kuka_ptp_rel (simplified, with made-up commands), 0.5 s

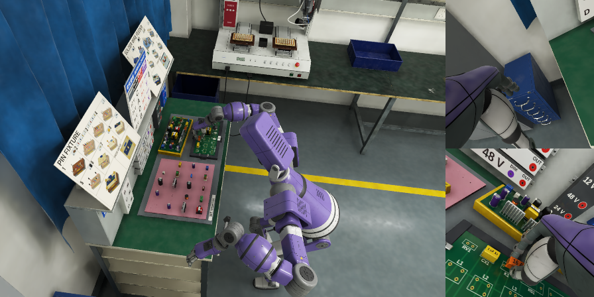R joints 108 84 -74 101 75 -56 23, 537 -436 63, 0 0 -100, 100 -4 0, 9, tips 15 33 124, 24 56 126, 6 57 125, -10 43 56. L joints 77 104 -22 129 -96 74 -131, 420 380 197, 0 0 -100, -97 -26 0, 96, tips 15 12 123, 21 -106 124, 4 -106 125, -13 -107 122. Torso joints 299. Base. Camera 373 950 1480, 1 -68 -73, -100 -7 6

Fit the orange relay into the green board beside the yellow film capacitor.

R: PTP_REL {A1 -1.46, A2 -0.93, A3 -0.56, A4 -1.13, A5 -1.46, A6 0.48, A7 5.17}
R: GRIP(0.0)
